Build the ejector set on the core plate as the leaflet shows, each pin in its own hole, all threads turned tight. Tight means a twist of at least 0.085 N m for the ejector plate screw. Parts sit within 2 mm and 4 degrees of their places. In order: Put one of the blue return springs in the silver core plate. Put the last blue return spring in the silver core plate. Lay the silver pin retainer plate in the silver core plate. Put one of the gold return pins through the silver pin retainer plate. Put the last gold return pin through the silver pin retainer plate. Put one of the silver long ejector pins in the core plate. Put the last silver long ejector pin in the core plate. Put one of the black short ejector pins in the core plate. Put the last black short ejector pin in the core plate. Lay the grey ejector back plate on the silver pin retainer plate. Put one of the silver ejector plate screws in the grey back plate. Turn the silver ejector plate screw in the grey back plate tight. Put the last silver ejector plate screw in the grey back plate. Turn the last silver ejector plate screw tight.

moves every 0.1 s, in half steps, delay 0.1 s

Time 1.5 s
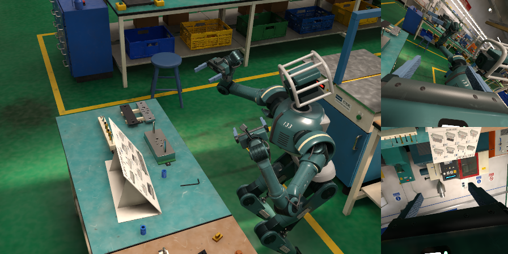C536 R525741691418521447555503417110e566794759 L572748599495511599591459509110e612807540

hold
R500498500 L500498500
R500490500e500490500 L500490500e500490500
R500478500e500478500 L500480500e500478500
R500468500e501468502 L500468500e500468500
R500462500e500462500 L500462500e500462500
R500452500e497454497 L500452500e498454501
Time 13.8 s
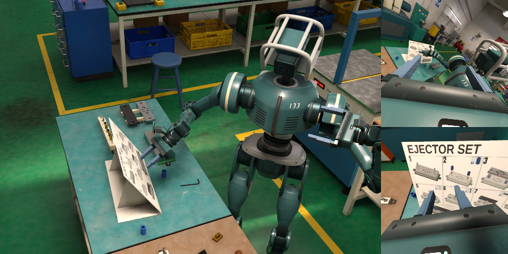C536 R461792584427557462447488584048e517783676 L612690523417511555547459578110e683749519

R518566560509520468500e526502515
R522566560509520468500e526500517
R527562560508520467500
R533560560508520467500
R537558558508520467500
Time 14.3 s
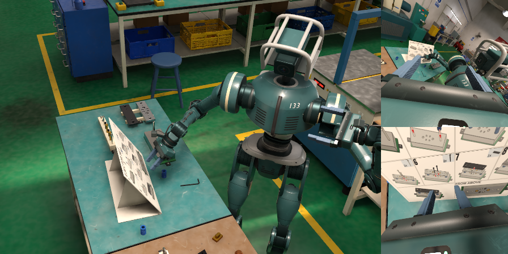C536 R467809600442579480461495592048e524784680 L612690523417511555547459578110e683749519

R540556557507518465500
R542550554505518465500
R542546550504516468500
R533534538504512477500
R521522524503508486500
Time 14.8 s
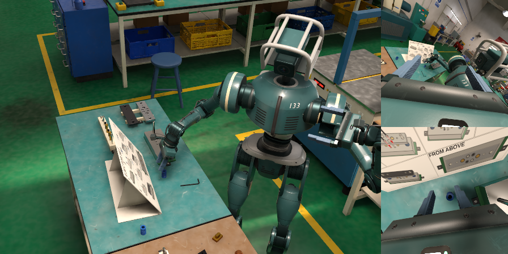C536 R476822614464593491475499597048e533785683 L612690523417511555547459578110e683749519

R509510511501504493500
R503502503
hold
hold
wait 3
R503514497
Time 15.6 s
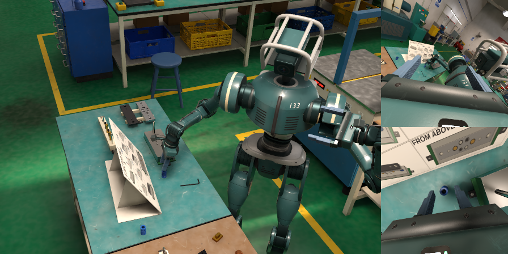C536 R480826618472596494479500598048e535785684 L612690523417511555547459578110e683749519

R504528494
R504544494e506504498
R502552495
R502546499
R500528500
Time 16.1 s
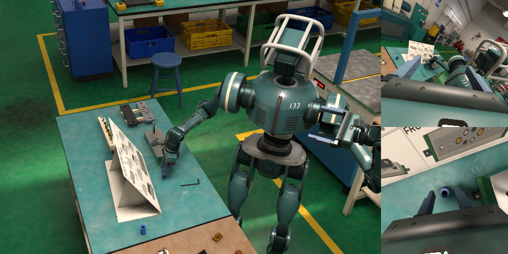C536 R481834617472596494479500598048e536786684 L612690523417511555547459578110e683749519

R500512500
hold
hold
R500500500500500500460
R500500500500500500460
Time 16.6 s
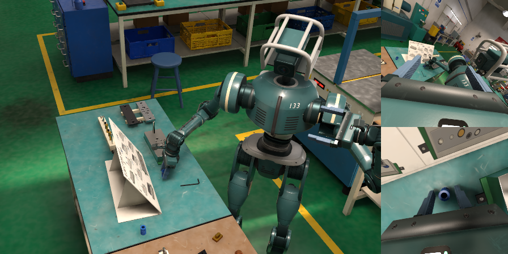C536 R481838617472596494479500598048e537786683 L612690523417511555547459578110e683749519

R500500500500500500460
R500500500500500500466
hold
hold
hold
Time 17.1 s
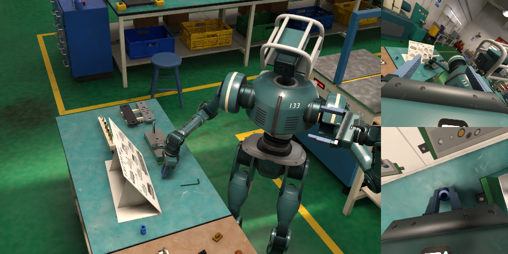C536 R481838617472596494479500598023e537786683 L612690523417511555547459578110e683749519

hold
R501490502
R502478504
R499458513500506500500
R498442527500512500500
R498432544500518500500
R498428559502522499500
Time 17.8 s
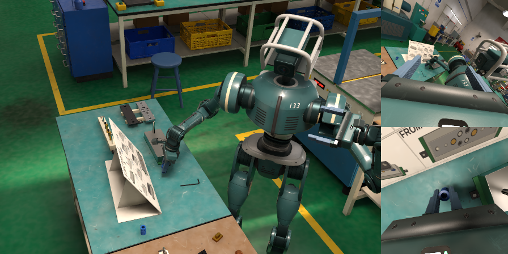C536 R481830620472596495483500599023e538785685 L612690523417511555547459578110e683749519

R499428567502526499500
R497428568500526500500
R498430570500528500500
R498432570502526499500
R499446572502526499500
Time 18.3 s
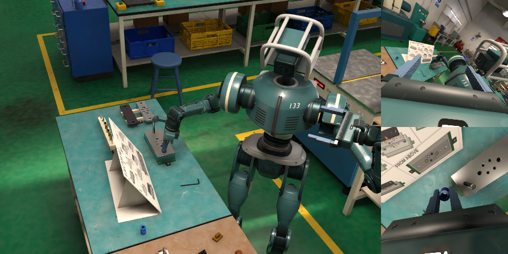C536 R480811637472596501506501600023e543781690 L612690523417511555547459578110e683749519

R497460568500524500500e521484515
R498478555500518500500
R498490538502510499500
R499498520502506499500
hold
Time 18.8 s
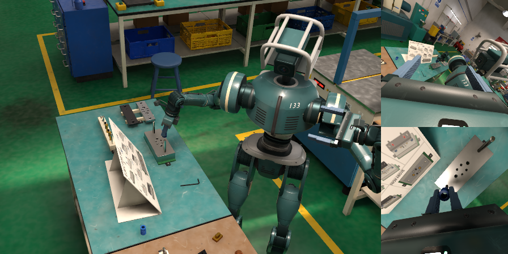C536 R480801651473596506523501597023e548778693 L612690523417511555547459578110e683749519

hold
hold
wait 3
R500510496
R503518492
R503526492501500502500
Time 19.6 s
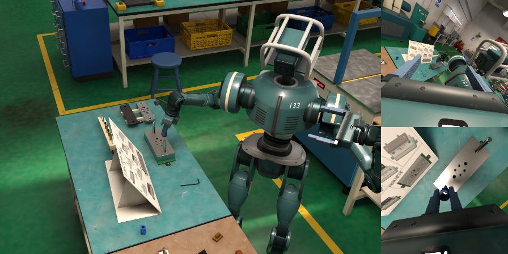C536 R480802652473596507525500597023e548778693 L612690523417511555547459578110e683749519

R502528495
R499530498
R499534498
R499546498
R500560500
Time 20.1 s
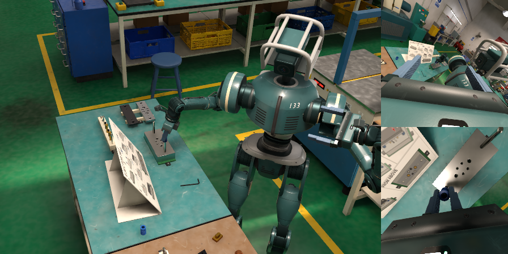C536 R481810651473596507525500597023e552780692 L612690523417511555547459578110e683749519

R500566500
R500562500
R502544499
R502526499
R500510500
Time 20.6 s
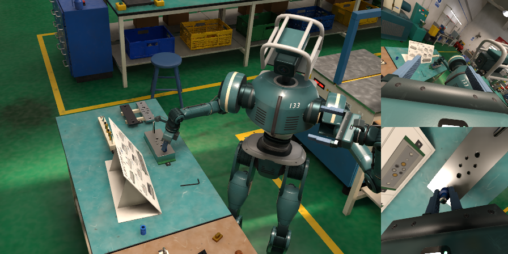C536 R481825651473596508524499597023e557782690 L612690523417511555547459578110e683749519

R500504500
hold
hold
R500500500500500500515
hold
hold
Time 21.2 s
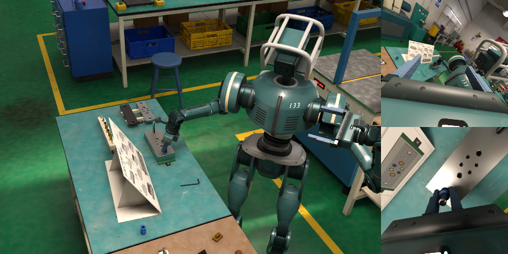C536 R481826651472596507524499597028e557783690 L612690523417511555547459578110e683749519

hold
R500492500
R500478500
R500452500
R500426500
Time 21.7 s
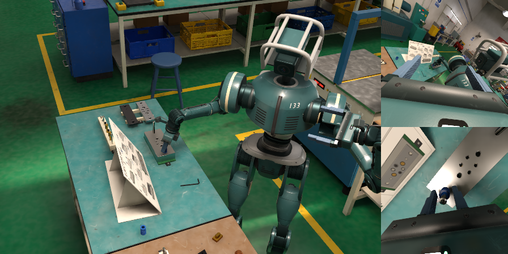C536 R481824651472596507524499597038e557782690 L612690523417511555547459578110e683749519

R500418489e462486513
R498426473
R495446446501500502510
R495468418500500504500e415504483
R496484400e391482488
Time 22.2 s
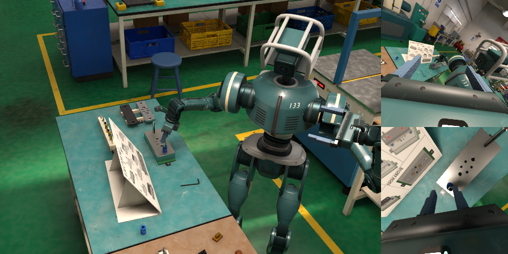C536 R480806645472596507524500597044e546781691 L612690523417511555547459578110e683749519

R496492394502500504500e372460487
R496496389502500504500e359446473
R496496389500498504500e356434455
R498494389499498503500e354420438
R498496389499498503500e358402417
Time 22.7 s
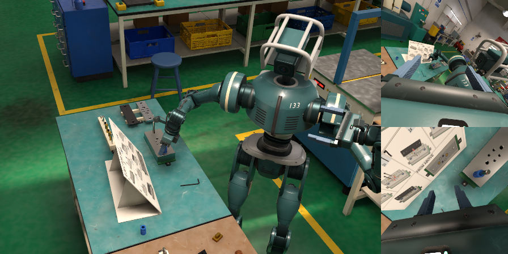C536 R479804618467594509524500597048e512770684 L612690523417511555547459578110e683749519

R497496402499500503500e387408412
R498496427499500503500
R499498444
R499498449e462456444
R497498450500500500500e476494447
